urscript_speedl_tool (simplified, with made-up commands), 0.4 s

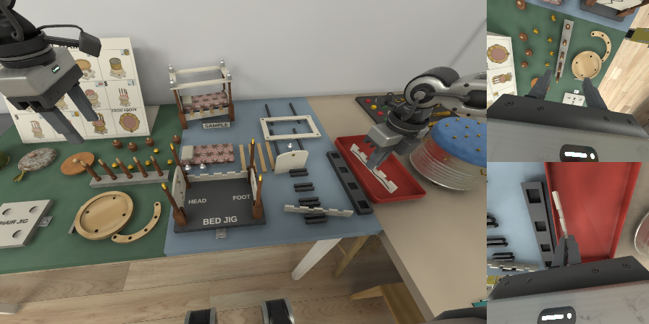R 341 385 333, 1 100 0, 96 0 28, 4. L -310 236 300, 0 100 0, 10 0 -99, 59. Base. Head -6 49. Camera 444, 0 75 66, 100 0 0

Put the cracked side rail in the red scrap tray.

right: speedl(in_tool([0.002, 0.001, 0.047, 0.00, 0.00, 0.00]), a=5)
right: rq_move(255)
left: speedl(in_tool([0.000, 0.000, 0.000, 0.00, 0.00, 0.00]), a=5)
left: rq_move(118)
set_base([0.000, 0.000, 0.000])
set_head([0.00, 0.00])
